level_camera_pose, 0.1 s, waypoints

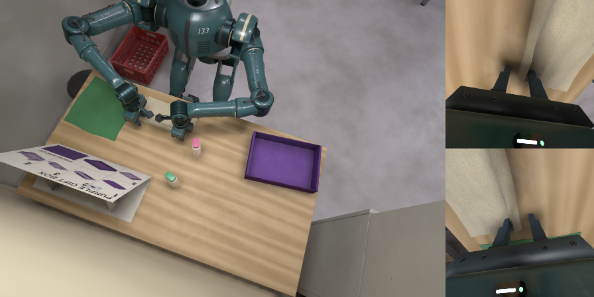R -300 1048 516, 1 100 0, -33 0 -94, 37. L -111 1048 449, -1 100 0, 32 0 95, 37. Base. Camera 1883, 5 94 35, 100 -5 0
R425762379501600500467500406037 L472762362499600500532500595037 B500500500

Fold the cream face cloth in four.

R422752381500600499467499406037 L470752365499600499532501595037
